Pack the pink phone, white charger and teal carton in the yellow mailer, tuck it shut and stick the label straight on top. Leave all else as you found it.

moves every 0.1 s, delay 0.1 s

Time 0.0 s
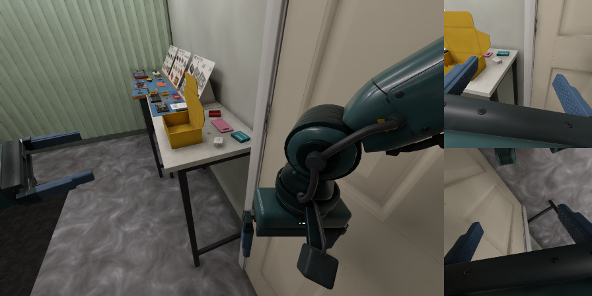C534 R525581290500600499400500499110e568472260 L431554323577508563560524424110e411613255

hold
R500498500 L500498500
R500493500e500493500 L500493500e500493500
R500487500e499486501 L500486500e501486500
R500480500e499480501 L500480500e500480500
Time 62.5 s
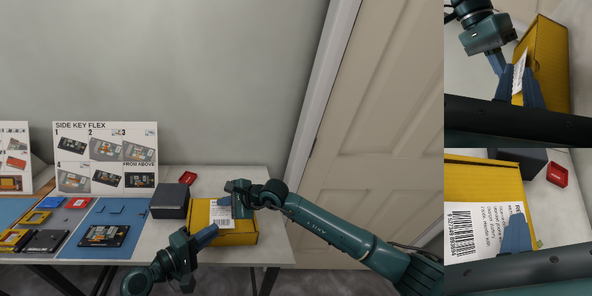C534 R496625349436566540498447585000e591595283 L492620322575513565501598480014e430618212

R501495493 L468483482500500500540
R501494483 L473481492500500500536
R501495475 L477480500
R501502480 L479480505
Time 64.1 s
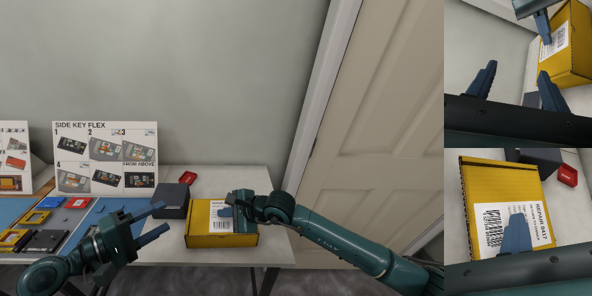C534 R497624335437567539497448585000e596597276 L465598320574514565500598479060e411612213

R500508490
R500511497
R500509499
R500509499
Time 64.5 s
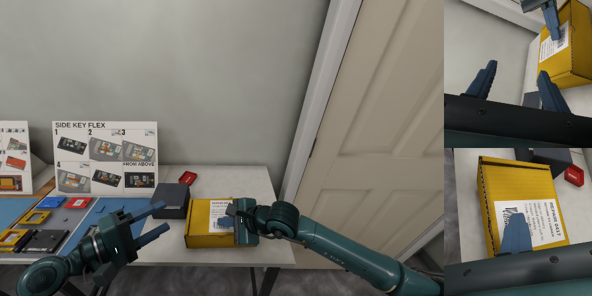C534 R497626332436566540498447585000e597599274 L464598320574514565500598479060e411612213

hold
hold
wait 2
L499500501
L499501502
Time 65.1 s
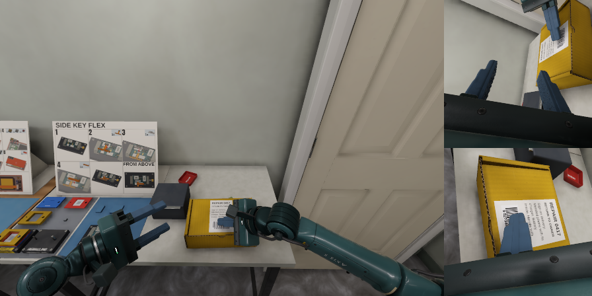C534 R497626332436566540498446584000e597599274 L464598320574514565500598479060e411612213

hold
hold
hold
R501495499
R502482498499500499540
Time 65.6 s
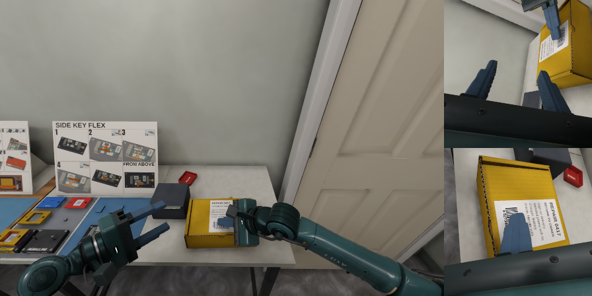C534 R497626331436566540498447585000e597599274 L464599320574514565500598479060e411612213

R510470497500500500540
R522468493500500500540
R533469489500500500540
R539472487500500500540
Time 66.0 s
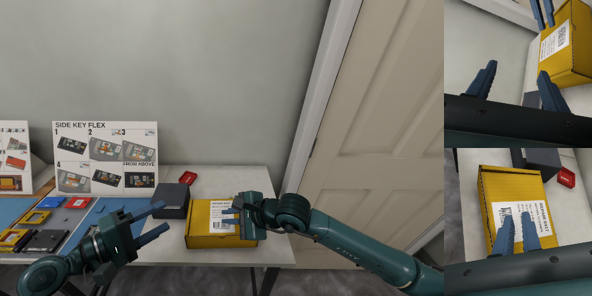C534 R503614329437567540498447585022e605592273 L464599320574514565500598479060e411612213

R542474486500500499534
R543475485
R543474485500499500500
R539476487
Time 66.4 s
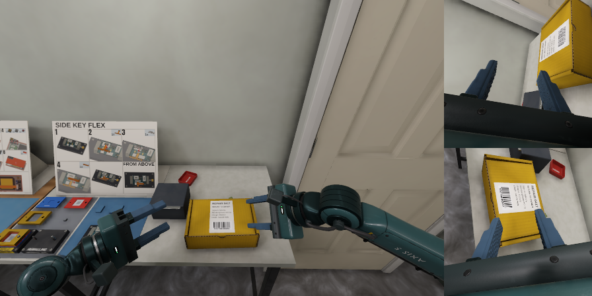C534 R521603323437567540497447585058e621577262 L464599320574514565500598479060e411612213

R524485492
R509495497 L500500500
hold
hold
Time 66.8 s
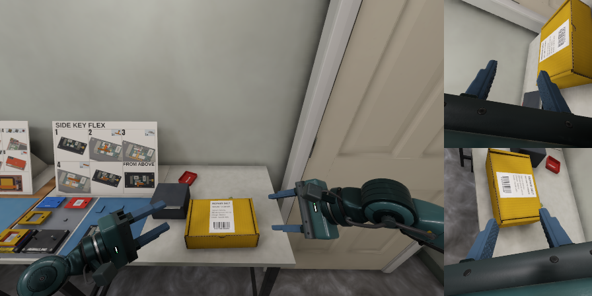C534 R530598320437567539497447585060e626570257 L464599320574514565500598479060e411612213

hold
hold
hold
hold
